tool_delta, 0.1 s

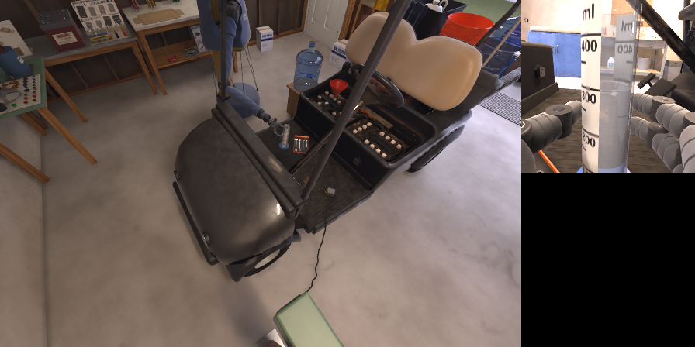R 203 1314 1349, 55 1 -83, -83 0 -55, 50, tips 0 -38 176, 15 34 178, -15 35 178. Base. Camera 1822, 0 81 59, 100 0 0

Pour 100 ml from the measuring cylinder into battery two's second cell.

R540465492504501501485t500526492i500478494m500476493 B500500500
